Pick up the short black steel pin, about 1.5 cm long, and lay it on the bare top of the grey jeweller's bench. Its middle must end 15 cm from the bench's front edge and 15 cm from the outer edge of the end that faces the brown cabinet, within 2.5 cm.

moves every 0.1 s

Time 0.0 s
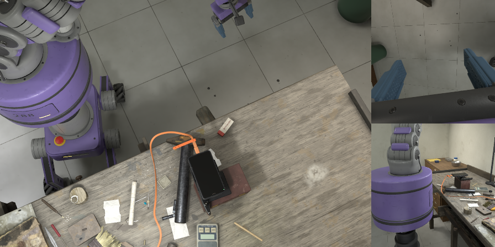C573 R544817428529595493419521445094e483715424

R499498499
R500497493499501500500
R505492484498503499500
R509487472497506498500
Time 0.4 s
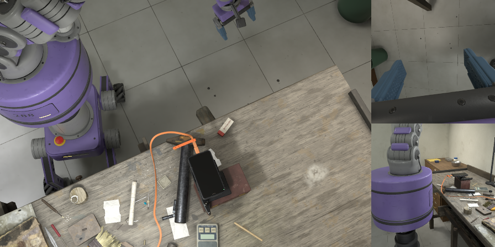C573 R545816425529595491418520446094e483714423

R511483461496509497500
R510481452495511497500
R507480447494512497500
R502482444493513498500
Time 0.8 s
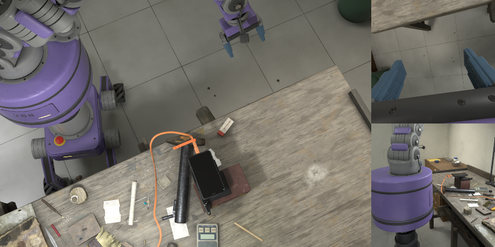C573 R550808403531593478411520460094e485711415

R496484443493513498500
R491487443493514499500
R486489443493514500500
R483491444493514501500
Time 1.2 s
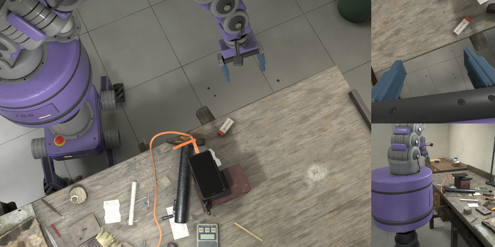C573 R547804381527590465405519475094e484708407

R480491445493514501500
R478492447494514500500
R475494448494514500500
R473495448494514501500
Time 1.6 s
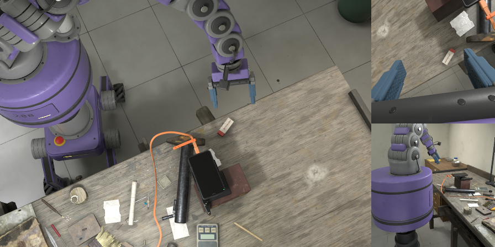C573 R537801355516586452401516496094e483706399

R471497449495514502500
R469498450495514502500
R468498452495513502500
R467499453496513502500
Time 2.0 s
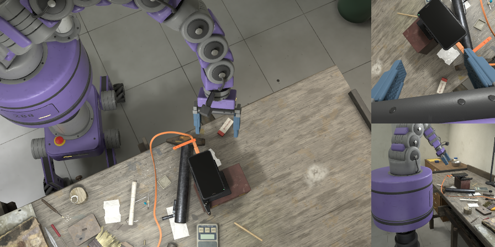C573 R526800336505583445402515512094e483706390

R465500453496514502500
R462501454496514503500
R460502456496515503500
R459503459496515503500
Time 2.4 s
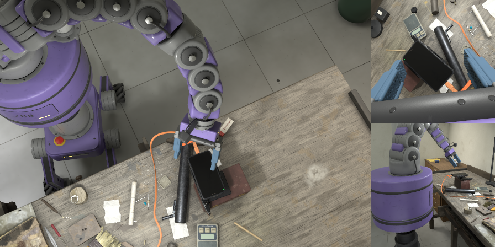C573 R509801313488580441407512535094e482708378

R457505461496515504500
R455506463496514504500
R455507465497514504500
R454508468497515504500
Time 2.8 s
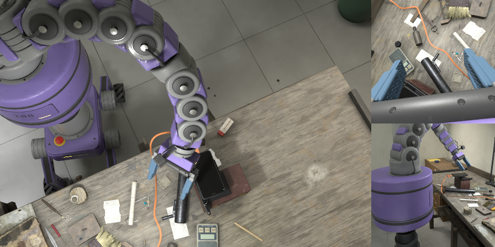C573 R490805297471576442416509553094e481711366

R452510471497515504500
R450511474497515505500
R449512476498515505500
R449514479499514504500
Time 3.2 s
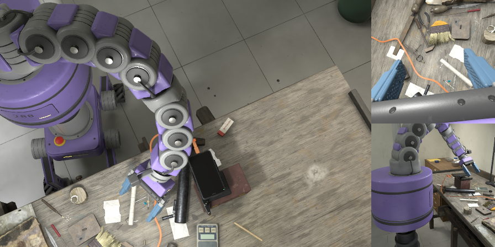C573 R469811285453571448430506571094e479717352

R447516483499514504500
R447516486499514505500
R447517488499514505500
R449517491499513504500
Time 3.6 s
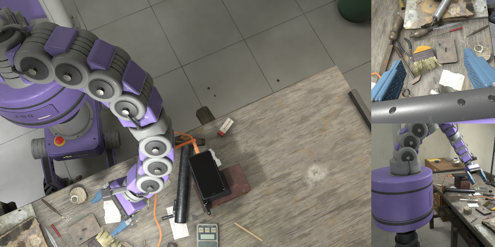C573 R446819279438567458446502584094e474725337

R453517495500512504500
R463513497500509503500
R474508498500506502500
R485503500500503501500
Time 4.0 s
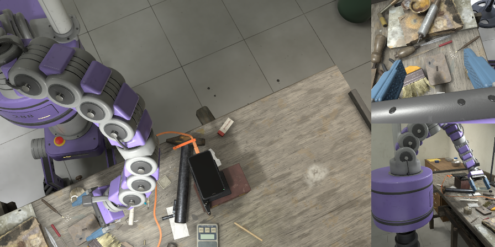C573 R432824277431564466456500590094e469731327

hold
hold
hold
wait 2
R498498502
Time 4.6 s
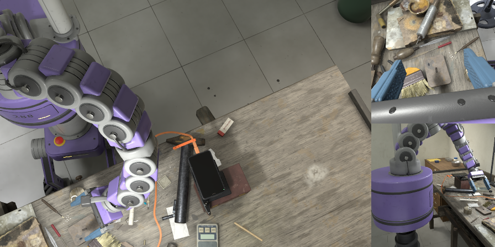C573 R432824277431564466456500590094e469731327

hold
hold
R498499500500501500489
R497506499
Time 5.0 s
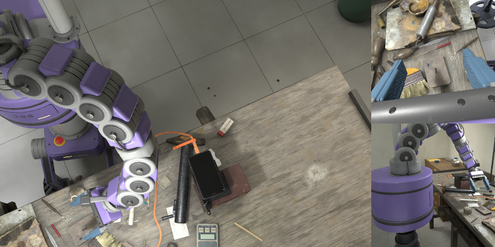C573 R431824277431564467457500590086e469731327

R496515498501500499471
R495525497501499498500
R494531496501500497469
R493532495501500497500
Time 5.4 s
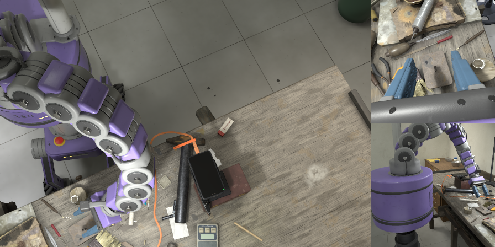C573 R430836275432566468457500590052e466739321

R493529495501500498480
R494522497500500498500
R497514498500499498500
R498506500
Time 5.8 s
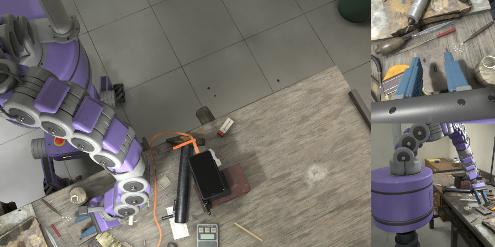C573 R428845274434568468456500590036e462747316

R499501501
hold
hold
R497505499500500499491
R495512498500500499484
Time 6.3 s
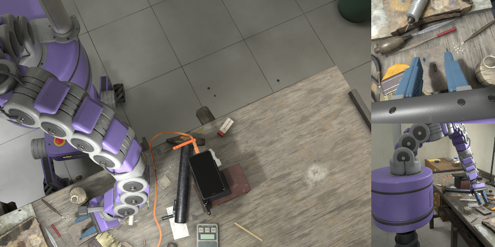C573 R427847274434568468456500590036e462748315

R494515497
R495514498
R496511499
R498508500
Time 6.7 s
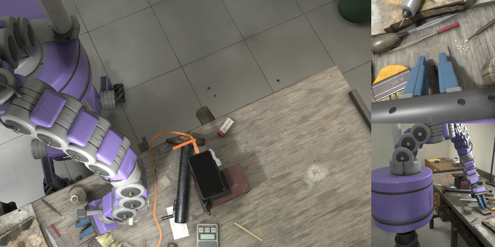C573 R426853273434568468456500590020e459754311

R499504501
hold
hold
R499499500499500500480
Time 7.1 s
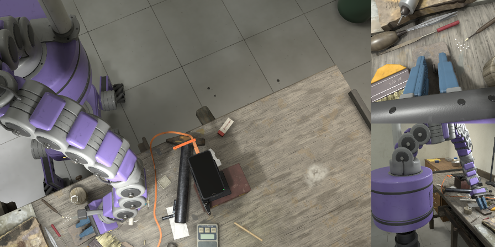C573 R426854273434568468456500590020e459755311

hold
R499499500500500499500
hold
hold
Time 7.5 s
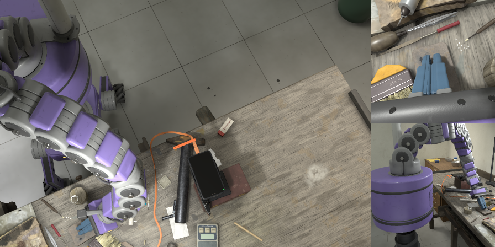C573 R426854273434568468456500590004e458755311

hold
R500498501
R500490501
R500479501
R502466503
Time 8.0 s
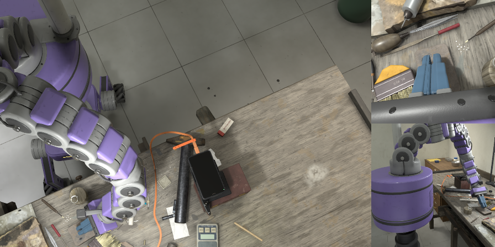C573 R426850273435569468456501590004e460751313

R507457505500500501500
R513451506499500502500
R515450509499500503500
R516449510
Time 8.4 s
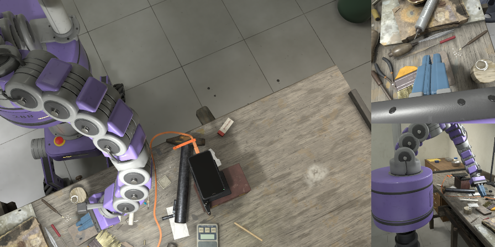C573 R430831275434567467456501590004e467735323

R518449509499501502500
R516454508499501503500
R512459507
R509470505
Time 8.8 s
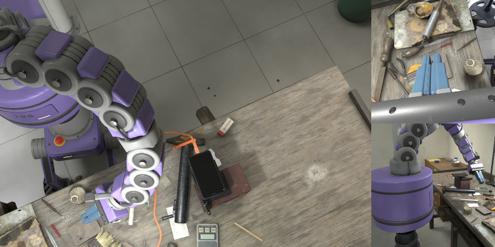C573 R437814278432565466456501590004e471721331

R506479503500500501500
R502489502
hold
hold
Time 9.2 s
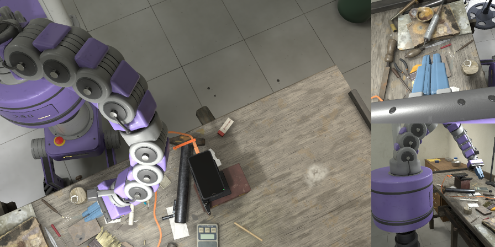C573 R439807279431565466456500590004e471717333

hold
B500501500
R499498501 B497507500
B492518500
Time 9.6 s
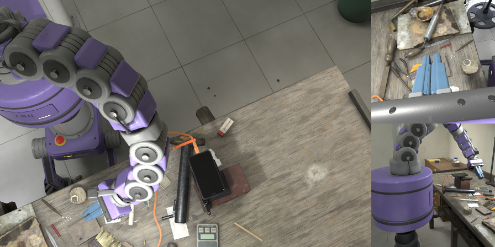C573 R439807279432565467456500590004e472717334

B486530500
B481542500
B477550500
B474555500
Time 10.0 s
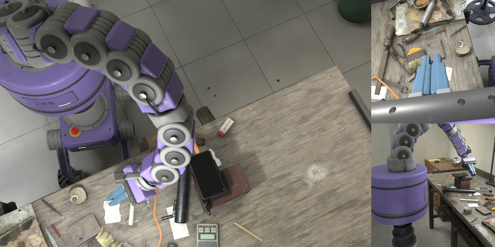C573 R454806289432565467456500590004e488717344

B473556500
B474554499
B477548500
B480541500
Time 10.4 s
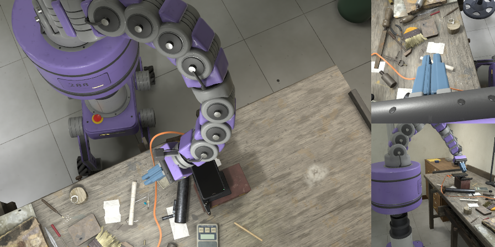C573 R480807305431564466456500590004e509717358

B485532500
B490520500
hold
hold
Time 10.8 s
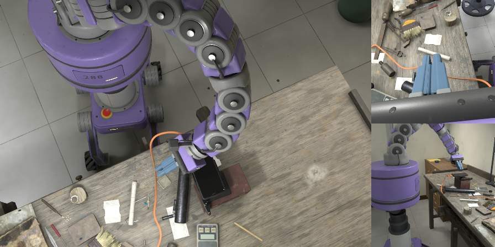C573 R486807310431564466456500590004e517716363

hold
hold
hold
hold
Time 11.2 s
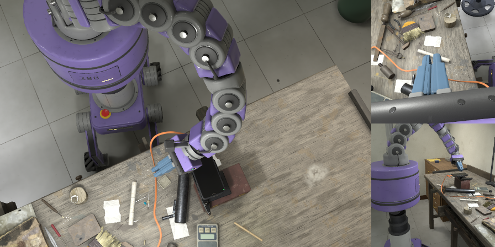C573 R484806309432565467456500590004e517717363

hold
hold
hold
hold
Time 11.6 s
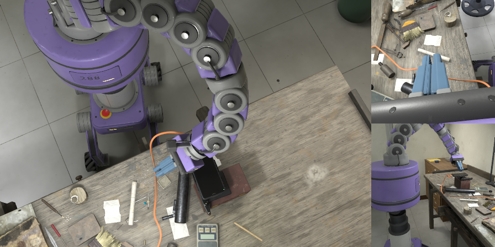C573 R485806309431565467456500590004e517717363

R510499501500497500500
R522499501500493500500
R537499502500488500500
R547500502500485499500
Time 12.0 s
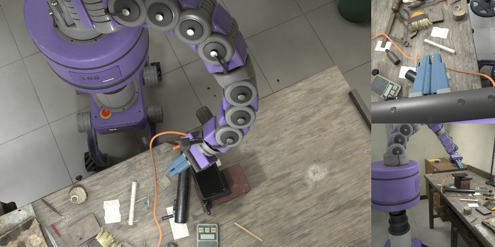C573 R494807310435565460448500585004e520718367

R552500504499483499500
R555500506499481500500
R556499509500480500500
R554500511500481500500
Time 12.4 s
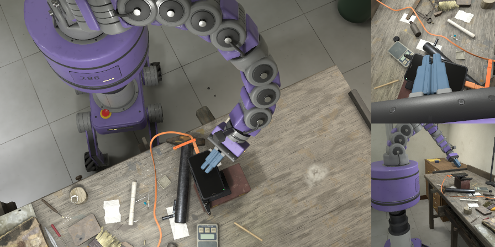C573 R518807312447564444427500568004e526721377

R553500513500481499500e514505520
R552500515500480499500e514505520
R551498518500480500500
R550498519499481499500e510505521
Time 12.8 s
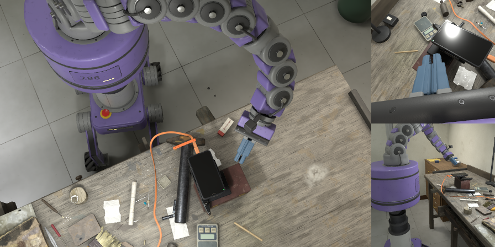C573 R544808319467564431409499542004e531723386

R549498521499481499500e511504521
R550498524500480499500e509505520
R548499525500480500500
R545499527500481500500e507506518
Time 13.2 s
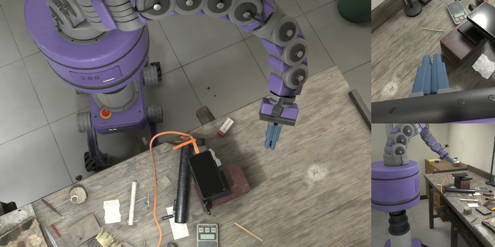C573 R566808329488564424401500515004e534725395

R543501528500481499500e510504518
R542503529500480499500
R540506529500480500500
R537508529500481500500
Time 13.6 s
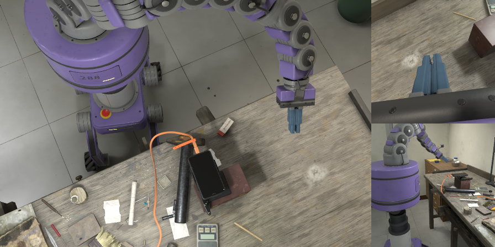C573 R584810341510564424401499487004e536727403

R536511530500481499500e505513511
R535513531500480499500e505514510
R531516533500480499500e503517509
R529520533500480499500e504518509
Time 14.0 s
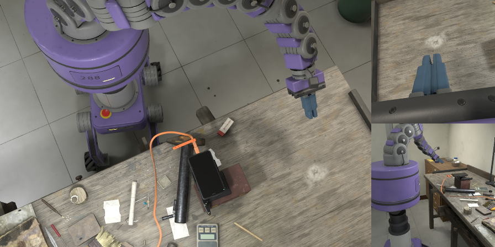C573 R599817355531564430409500459004e538733408

R526523534500480500500
R523525533500481500500e503524501
R519526531501482499500e502524500
R515525529501484499500e503523499
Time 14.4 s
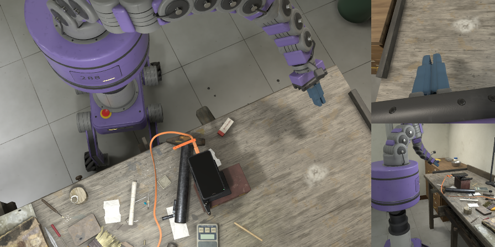C573 R608827367547564439421500439004e539741410

R510519522500488500500e503519499
R506512514500492500500e503514497
R501506506e502509497
R499501502
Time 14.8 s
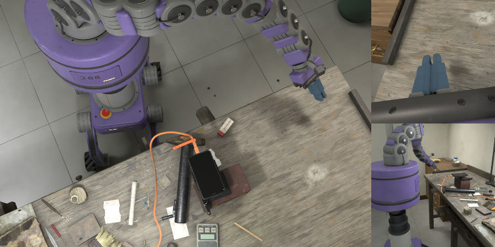C573 R612834374554564446429500429004e539747410

R498499501500499500500
hold
hold
R502505496
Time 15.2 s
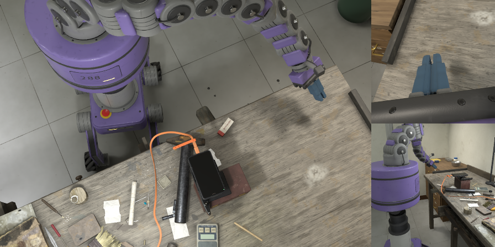C573 R612834374554564446430500429004e539747410

R505512493
R509520489501500501500
R513524487502500500500
R513531484502500500500
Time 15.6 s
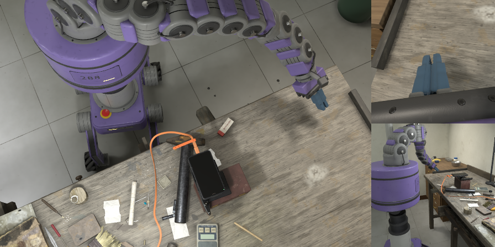C573 R616845368553566447429500430004e542756403

R512531484501499500500
R507527490
R503522495
R501514498
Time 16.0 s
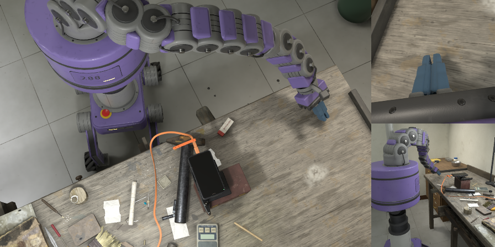C573 R620856364553567448429500429004e544770396

R498509500500500500500e504512502
R498503501
hold
hold
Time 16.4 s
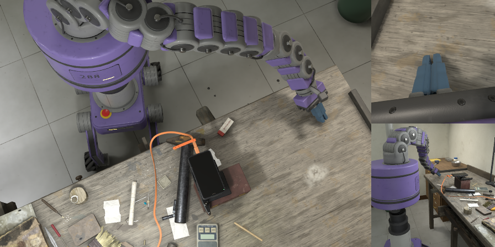C573 R620859364553567448429500429004e545772396

hold
hold
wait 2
R500497502
hold
